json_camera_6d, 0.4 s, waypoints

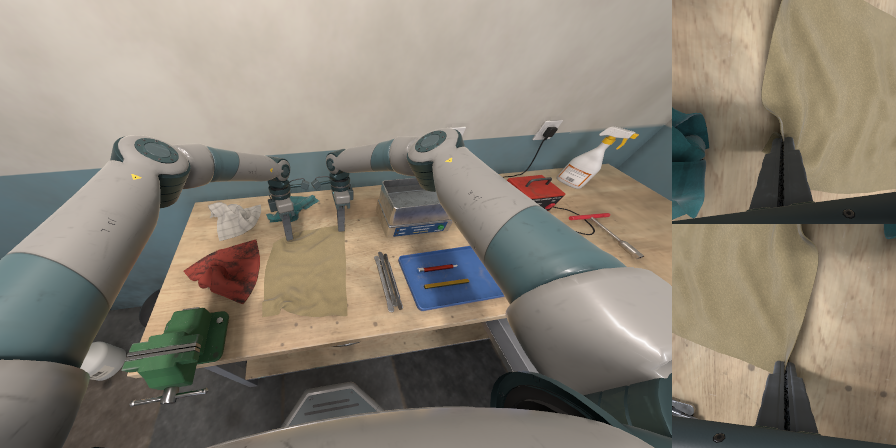R 20 13 867, 3 83 56, -14 -55 82, 2. L -175 44 836, 4 82 57, 39 51 -77, 2. Base. Head -8 48. Camera 1578, 0 -66 -75
{"right": {"position": [0.020, 0.013, 0.867], "rotation": [-0.989, 0.108, -0.099, -0.142, -0.551, 0.822], "gripper": 0.002}, "left": {"position": [-0.175, 0.044, 0.836], "rotation": [0.919, -0.252, 0.304, 0.393, 0.507, -0.767], "gripper": 0.002}, "base": [0.000, 0.000, 0.000], "head": [-0.140, 0.839]}

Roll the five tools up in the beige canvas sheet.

{"right": {"position": [0.003, 0.016, 0.867], "rotation": [-0.989, 0.107, -0.101, -0.143, -0.539, 0.830], "gripper": 0.000}, "left": {"position": [-0.192, 0.051, 0.834], "rotation": [0.895, -0.301, 0.328, 0.445, 0.561, -0.698], "gripper": 0.001}, "base": [0.000, 0.000, 0.000], "head": [-0.140, 0.839]}
